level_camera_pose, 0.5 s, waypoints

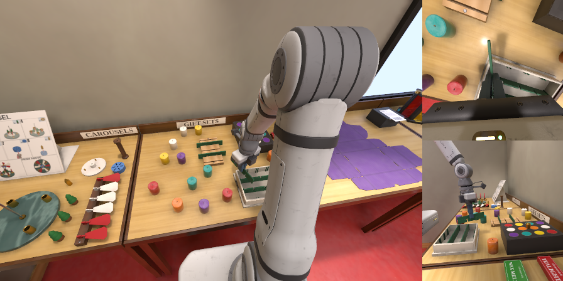R 133 610 463, -2 100 5, 83 -1 55, 3. Base. Camera 705, 0 69 72, 100 0 0
R533652366498600505583499555003 B500500500

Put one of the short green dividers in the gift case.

R544654357499600507599500516000
